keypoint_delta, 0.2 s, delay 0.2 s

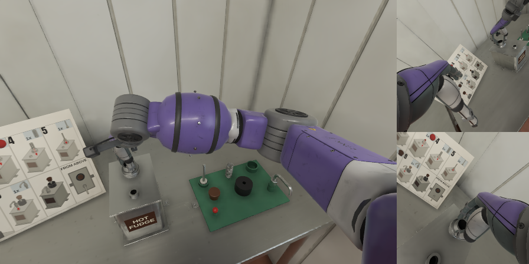R -192 394 358, 1 100 -1, -60 2 80, 26, tips 15 25 124, 24 64 125, 6 66 125, -10 42 56. L -459 224 87, 0 100 0, 1 0 -100, 96, tips 15 12 123, 21 -106 124, 4 -106 125, -13 -107 122. Base. Head -27 38. Camera 1423, 0 62 78, 100 0 0

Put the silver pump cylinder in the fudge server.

R500498500491500512509500488t501506499i499497499m500498499r500501500 L500500500 B500500500
